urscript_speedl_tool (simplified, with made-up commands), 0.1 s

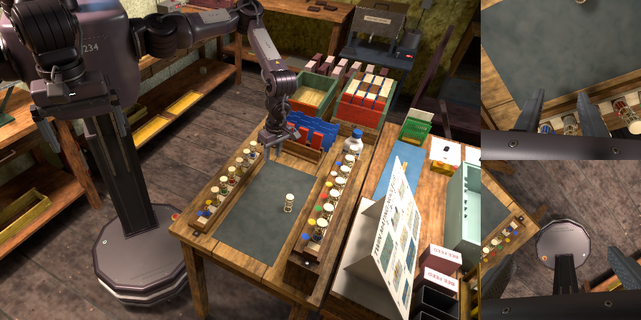R -286 369 464, 0 100 0, -90 0 -43, 110. L 125 718 808, 0 100 0, -82 0 -57, 39. Base. Camera 864, 1 68 74, 100 -2 0

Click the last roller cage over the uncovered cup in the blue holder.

right: speedl(in_tool([0.000, 0.000, 0.000, 0.00, 0.00, 0.00]), a=5)
right: rq_move(0)
left: speedl(in_tool([0.210, 0.044, 0.029, 0.04, 0.06, -0.21]), a=5)
left: rq_move(165)
set_base([0.000, 0.000, 0.00])
